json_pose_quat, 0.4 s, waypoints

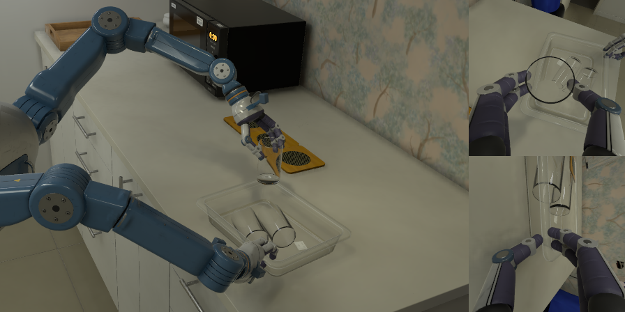R 717 159 64, 19 86 -48, 31 41 86, 9, tips 0 -14 145, 12 9 146, -12 14 147. L 643 450 189, 67 -27 -69, -37 -93 1, 57, tips 0 41 145, 12 -33 147, -12 -33 147. Camera 924 -896 892, -24 85 -47, 95 30 6
{"right": {"position": [0.717, 0.159, 0.064], "rotation": [0.002, 0.183, 0.840, 0.510], "gripper": 0.009, "thumb": [0.000, -0.014, 0.145], "index": [0.012, 0.009, 0.146], "middle": [-0.012, 0.014, 0.147]}, "left": {"position": [0.643, 0.450, 0.189], "rotation": [0.077, 0.904, -0.173, 0.384], "gripper": 0.057, "thumb": [0.000, 0.041, 0.145], "index": [0.012, -0.033, 0.147], "middle": [-0.012, -0.033, 0.147]}}

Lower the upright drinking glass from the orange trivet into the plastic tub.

{"right": {"position": [0.716, 0.158, 0.063], "rotation": [0.001, 0.184, 0.841, 0.509], "gripper": 0.000, "thumb": [0.000, -0.006, 0.142], "index": [0.012, 0.003, 0.143], "middle": [-0.012, 0.007, 0.145]}, "left": {"position": [0.643, 0.437, 0.171], "rotation": [0.087, 0.898, -0.198, 0.383], "gripper": 0.043, "thumb": [0.000, 0.032, 0.144], "index": [0.012, -0.027, 0.146], "middle": [-0.012, -0.025, 0.146]}}
